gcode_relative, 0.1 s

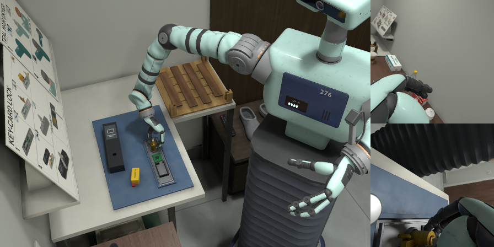R 162 -538 48, 44 2 -90, -4 100 1, 20, tips 12 21 104, 18 53 106, 3 54 105. L 482 94 619, 33 -87 -37, -89 -42 19, 81, tips 13 10 103, 18 -89 104, 3 -89 105. Base. Camera 965 190 1261, -57 -41 -72, -56 83 -3

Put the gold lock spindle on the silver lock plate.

T1 G91 G1 X0.0 Y0.0 Z0.0 A0.0 B0.0 C0.0 S20.5
T1 M100 (thumb) -1.1 -1.3 0.0
T1 M100 (index) 0.1 1.0 -1.0
T1 M100 (middle) 0.2 2.1 0.0
